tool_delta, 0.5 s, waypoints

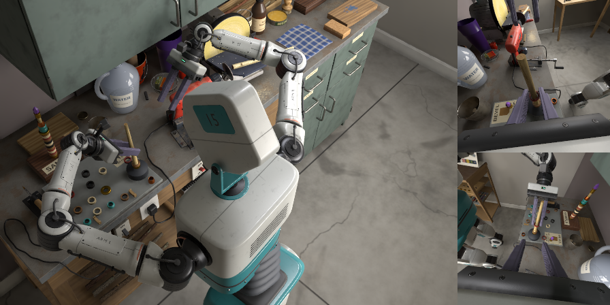R -178 1179 1160, -46 75 -48, -73 0 69, 44. L -295 1291 1052, 50 70 51, 72 0 -70, 28. Base. Camera 1436, 2 78 63, 100 -2 0

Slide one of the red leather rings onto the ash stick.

R500500500 L460500540500500500510 B500500500
